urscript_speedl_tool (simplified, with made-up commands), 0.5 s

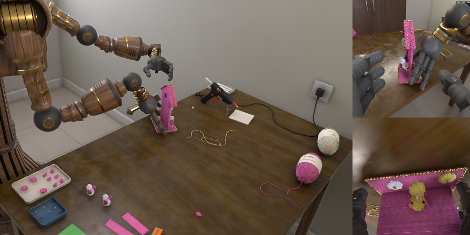R 4 794 1226, 53 84 12, -22 0 98, 126, tips 0 -76 145, 23 102 130, 0 75 146, -23 102 129. L -17 665 1429, 17 10 -98, -99 2 -17, 79, tips 0 49 145, 23 -47 146, 0 -47 146, -23 -47 146. Camera 814, 5 53 85, 100 -9 0

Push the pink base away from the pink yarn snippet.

right: speedl(in_tool([-0.002, -0.025, 0.000, -0.05, 0.00, -0.05]), a=5)
right: rq_move(19)
right: set_thumb([0.000, 0.000, 0.000])
right: set_index([0.000, 0.000, 0.000])
right: set_middle([0.000, 0.000, 0.000])
right: set_ring([0.000, 0.000, 0.000])
left: speedl(in_tool([0.000, 0.000, 0.000, 0.00, 0.00, 0.00]), a=5)
left: rq_move(94)
left: set_thumb([0.000, 0.000, 0.000])
left: set_index([0.000, 0.000, 0.000])
left: set_middle([0.000, 0.000, 0.000])
left: set_ring([0.000, 0.000, 0.000])
